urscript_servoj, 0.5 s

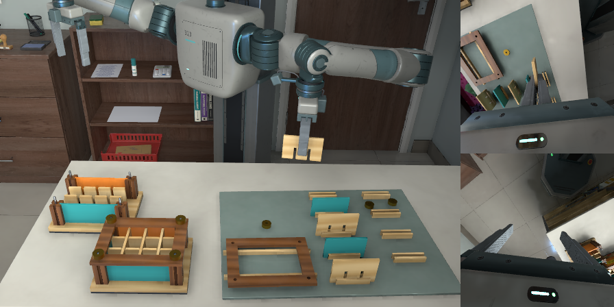R joints 119 54 -89 121 -62 102 -110, 453 -270 311, 0 0 -100, 0 100 0, 128. L joints 83 105 -66 134 -76 102 -29, 290 518 189, -1 0 -100, -87 -50 1, 5. Torso joints 598. Base. Camera 1204 1005 801, -66 -53 -52, -63 77 1
servoj([2.0714, 0.9460, -1.5472, 2.1171, -1.0899, 1.7773, -1.9154]) # right
rq_move(0) # right
servoj([1.4494, 1.8274, -1.1464, 2.3457, -1.3290, 1.7715, -0.4992]) # left
rq_move(244) # left
set_torso([0.598])
set_base([0.000, 0.000, 0.0000])

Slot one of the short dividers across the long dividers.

servoj([2.0697, 0.9474, -1.5444, 2.1198, -1.0897, 1.7778, -1.9137]) # right
servoj([1.4521, 1.4314, -1.1225, 2.3114, -1.3535, 1.8228, -0.4197]) # left
rq_move(255) # left
set_base([0.000, 0.000, -0.0003])
